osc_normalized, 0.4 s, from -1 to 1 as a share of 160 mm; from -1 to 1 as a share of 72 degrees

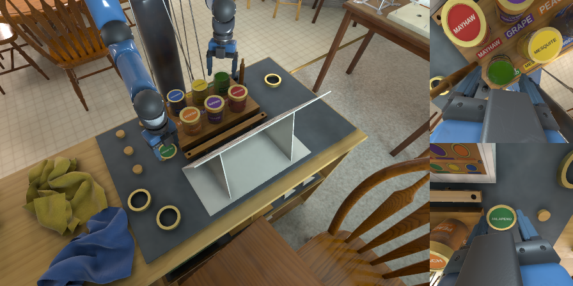R 530 -257 65, 0 0 -100, 20 -98 0, 64. L 368 70 123, 15 -14 -98, -70 -71 0, 84. Base. Camera 974 -312 723, -48 26 -84, 53 85 -4

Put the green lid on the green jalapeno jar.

[0.182, 0.478, 0.277, 0.002, -0.025, 0.009, -0.27, -0.187, 0.308, 0.027, -0.003, 0.049, 0.192, -0.78, 0.000, 0.000, 0.000]
